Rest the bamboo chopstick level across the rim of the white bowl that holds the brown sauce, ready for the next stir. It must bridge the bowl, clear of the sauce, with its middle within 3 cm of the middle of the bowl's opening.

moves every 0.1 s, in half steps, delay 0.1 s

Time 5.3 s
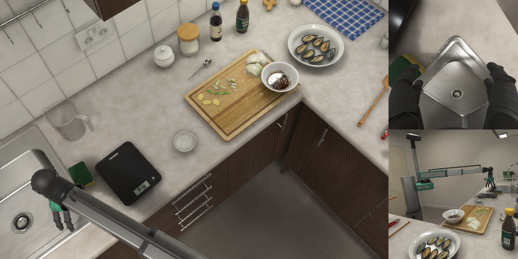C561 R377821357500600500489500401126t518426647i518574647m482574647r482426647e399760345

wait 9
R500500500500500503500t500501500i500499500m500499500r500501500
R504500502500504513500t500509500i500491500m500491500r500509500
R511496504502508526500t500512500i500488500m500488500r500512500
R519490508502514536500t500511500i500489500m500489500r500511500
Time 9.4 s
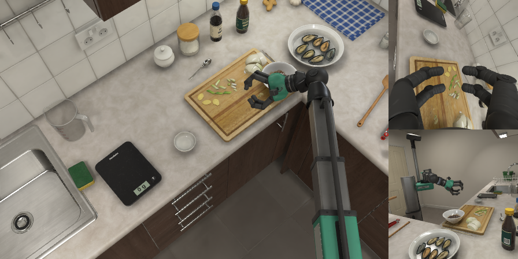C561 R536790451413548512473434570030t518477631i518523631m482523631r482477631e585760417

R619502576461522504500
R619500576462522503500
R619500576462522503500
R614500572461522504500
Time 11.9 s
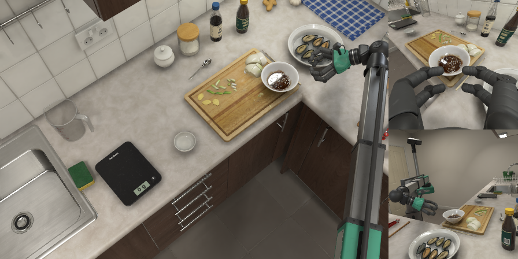C561 R596806487414550513515500599030t518477631i518523631m482523631r482477631e641774455

R500548500e500542500
R500548500e500542500
R500548500e498542501
R500548500e500542500
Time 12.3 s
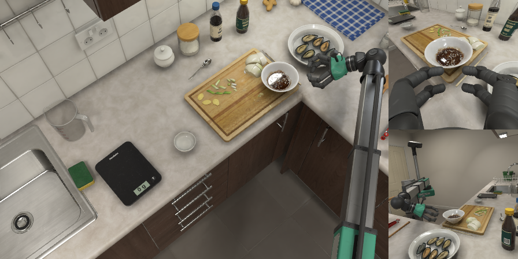C561 R596816487414550513515500599030t518477631i518523631m482523631r482477631e641784455

R500546500e500542500
R500540500e503542500
R500530500e503536500
R500516500e502518499
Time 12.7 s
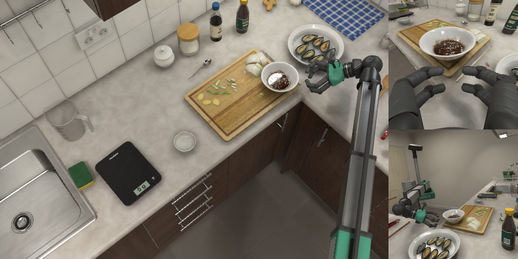C561 R596825487414549513515500599030t518477631i518523631m482523631r482477631e642794455

hold
hold
R494502499499500498500
R486504498498500497500
R478508497499500496500
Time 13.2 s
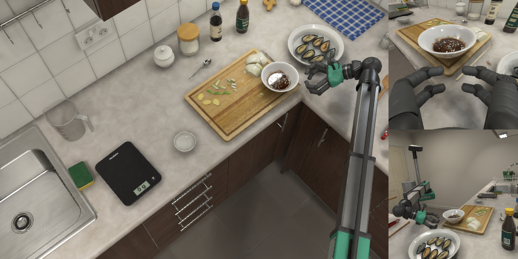C561 R596826487414549513515500599030t518477631i518523631m482523631r482477631e641796455

R472512496500500493500
R471514494500500493500
R471514494498500491500
R475512496500498493500
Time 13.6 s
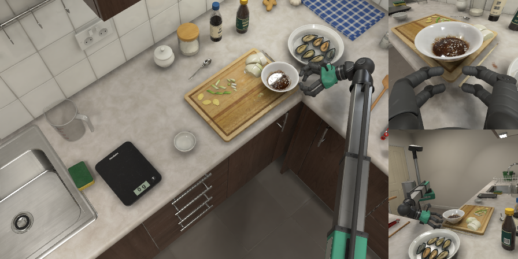C561 R590829486416553512515500599030t518477631i518523631m482523631r482477631e635796454

R483512498500498493500
R493510500
R497506500499500496500
hold
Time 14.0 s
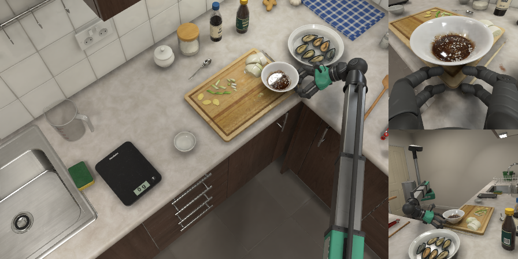C561 R586831485418557511514500599030t518477631i518523631m482523631r482477631e630796455

hold
hold
R506500495
R514500489m500501501
